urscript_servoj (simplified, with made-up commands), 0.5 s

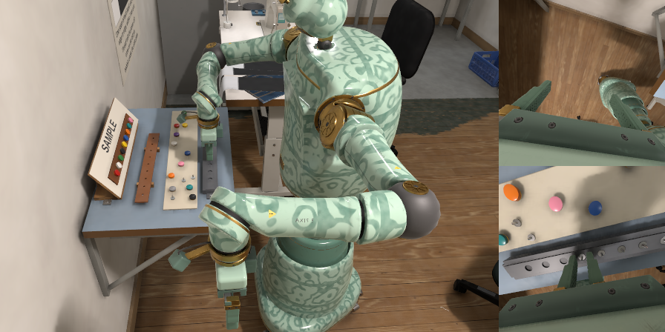R joints 78 30 -88 118 108 -111 125, 378 -88 887, -1 0 -100, -3 -100 0, 18. L joints 31 101 -20 100 137 -111 43, 365 546 1056, 0 0 -100, 0 -100 0, 110. Torso joints 315. Base. Camera 400 966 1712, -11 -76 -64, -99 12 3
right: servoj([1.3698, 0.5278, -1.5378, 2.0616, 1.8801, -1.9369, 2.1876])
right: rq_move(212)
left: servoj([0.5353, 1.7694, -0.3452, 1.7521, 2.3944, -1.9447, 0.7452])
left: rq_move(0)
set_torso([0.315])
set_base([0.000, 0.000, 0.0000])

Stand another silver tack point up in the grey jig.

right: servoj([1.4540, 0.3468, -1.5241, 1.8435, 1.9680, -1.9505, 2.1566])
left: servoj([0.5362, 1.7709, -0.3463, 1.7541, 2.3948, -1.9435, 0.7457])
set_base([0.000, 0.000, -0.0001])
